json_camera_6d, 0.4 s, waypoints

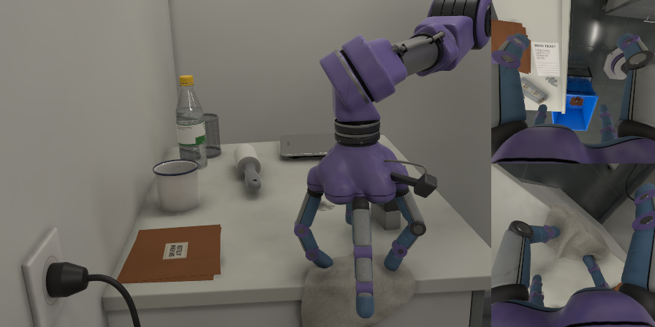R 162 139 783, 7 95 32, -99 2 14, 72, tips 0 -47 178, 131 0 169, 0 45 177, -131 0 169. L 555 51 443, 6 95 32, -77 -16 62, 195, tips 0 110 179, 110 0 179, 0 -110 179, -110 0 179. Camera 408, -6 -95 -32
{"right": {"position": [0.162, 0.139, 0.783], "rotation": [-0.124, 0.325, -0.938, -0.990, 0.025, 0.140], "gripper": 0.072, "thumb": [0.000, -0.047, 0.178], "index": [0.131, 0.000, 0.169], "middle": [0.000, 0.045, 0.177], "ring": [-0.131, 0.000, 0.169]}, "left": {"position": [0.555, 0.051, 0.443], "rotation": [-0.638, 0.278, -0.718, -0.768, -0.162, 0.620], "gripper": 0.195, "thumb": [0.000, 0.110, 0.179], "index": [0.110, 0.000, 0.179], "middle": [0.000, -0.110, 0.179], "ring": [-0.110, 0.000, 0.179]}}

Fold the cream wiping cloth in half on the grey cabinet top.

{"right": {"position": [0.162, 0.141, 0.783], "rotation": [-0.124, 0.325, -0.938, -0.990, 0.025, 0.140], "gripper": 0.088, "thumb": [0.000, -0.055, 0.178], "index": [0.145, 0.000, 0.159], "middle": [0.000, 0.055, 0.179], "ring": [-0.145, 0.000, 0.158]}, "left": {"position": [0.554, 0.051, 0.443], "rotation": [-0.638, 0.279, -0.718, -0.768, -0.162, 0.620], "gripper": 0.195, "thumb": [0.000, 0.110, 0.179], "index": [0.110, 0.000, 0.179], "middle": [0.000, -0.110, 0.179], "ring": [-0.110, 0.000, 0.179]}}
